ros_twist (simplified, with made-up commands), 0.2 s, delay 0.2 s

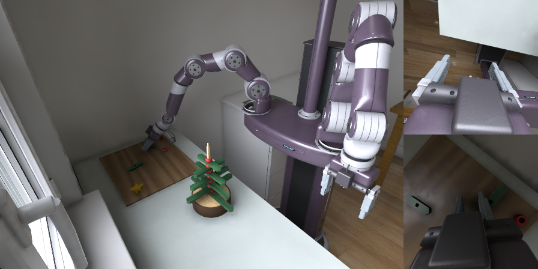R 481 -541 811, 50 -41 -76, -64 -77 0, 35. L 282 346 1006, 0 0 -100, 0 -100 0, 94. Base. Camera 842 544 1529, -47 -71 -52, -81 58 -6

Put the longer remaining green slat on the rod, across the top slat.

right_twist: {linear: {x: -0.011, y: -0.004, z: 0.036}, angular: {x: 0.35, y: 0.07, z: -0.30}}
right_gripper: {position: 0.035}
left_twist: {linear: {x: 0.000, y: 0.000, z: 0.000}, angular: {x: 0.00, y: 0.00, z: 0.00}}
left_gripper: {position: 0.094}
cmd_vel: {linear: {x: 0.000, y: 0.000}, angular: {z: 0.00}}
